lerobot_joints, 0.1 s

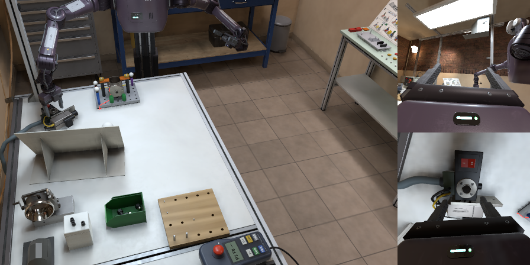R joints 89 50 -116 52 -67 16 46, 549 -488 77, 0 0 -100, -76 64 0, 78. L joints 121 140 -131 96 -44 101 -148, 250 444 319, 45 -69 57, -84 -55 0, 110. Torso joints 853. Base. Camera 2182 13 1282, -75 12 -65, 13 99 3
{"right_j1.pos": 88.6, "right_j2.pos": 49.8, "right_j3.pos": -116.5, "right_j4.pos": 51.6, "right_j5.pos": -67.1, "right_j6.pos": 15.8, "right_j7.pos": 45.5, "right_grip.pos": 71, "left_j1.pos": 120.6, "left_j2.pos": 140.2, "left_j3.pos": -131.2, "left_j4.pos": 96.3, "left_j5.pos": -43.5, "left_j6.pos": 101.0, "left_j7.pos": -148.2, "left_grip.pos": 100, "t1.pos": 852.6, "forward.pos": 0.0, "left.pos": 0.0, "turn_left.pos": 0.0}

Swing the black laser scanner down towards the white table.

{"right_j1.pos": 88.0, "right_j2.pos": 49.8, "right_j3.pos": -116.4, "right_j4.pos": 51.5, "right_j5.pos": -66.5, "right_j6.pos": 15.8, "right_j7.pos": 45.6, "right_grip.pos": 71, "left_j1.pos": 120.6, "left_j2.pos": 140.3, "left_j3.pos": -131.2, "left_j4.pos": 96.3, "left_j5.pos": -43.5, "left_j6.pos": 101.0, "left_j7.pos": -148.2, "left_grip.pos": 100, "t1.pos": 852.6, "forward.pos": 0.0, "left.pos": 0.0, "turn_left.pos": 0.0}
